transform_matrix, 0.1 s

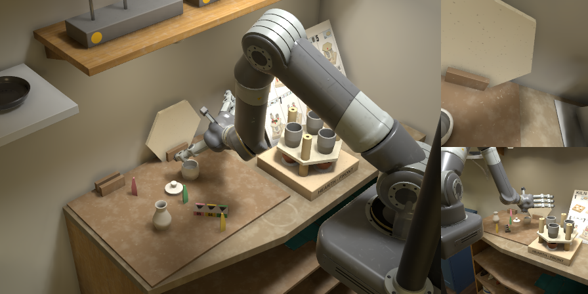R 722 -38 141, 87 -25 -43, -5 -90 43, 152, tips 0 -119 156, 30 118 160, 0 118 160, -30 117 161. Base. Camera -350 921 1163, 58 -55 -60, -69 -73 1
matrix: 0.499 -0.048 0.865 0.722 0.354 -0.900 -0.254 -0.038 0.791 0.434 -0.432 0.141; gripper: 0.152; thumb: 0.000 -0.119 0.156; index: 0.030 0.118 0.160; middle: 0.000 0.118 0.160; ring: -0.030 0.117 0.161
base: 0.000 0.000 0.000

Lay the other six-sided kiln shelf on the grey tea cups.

matrix: 0.358 -0.030 0.933 0.749 0.433 -0.880 -0.194 -0.015 0.827 0.474 -0.302 0.126; thumb: 0.000 -0.120 0.156; middle: 0.000 0.119 0.160; ring: -0.030 0.119 0.159
